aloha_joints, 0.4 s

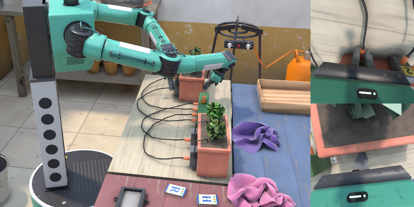R joints 76 18 -85 43 -72 94 -137, 709 -149 65, -38 32 -87, 36 91 18, 0. L joints 77 9 -97 92 70 -79 65, 541 -79 46, 12 -5 -99, 36 93 0, 13. Torso joints 661. Base. Camera 50 -1987 1066, 18 85 -50, 98 -20 1
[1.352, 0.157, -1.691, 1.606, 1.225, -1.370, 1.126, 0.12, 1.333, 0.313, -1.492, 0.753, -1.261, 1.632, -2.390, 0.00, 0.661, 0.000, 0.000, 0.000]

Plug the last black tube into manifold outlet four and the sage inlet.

[1.349, 0.164, -1.689, 1.617, 1.212, -1.366, 1.133, 0.25, 1.333, 0.283, -1.489, 0.689, -1.244, 1.675, -2.428, 0.00, 0.661, 0.000, 0.000, 0.000]
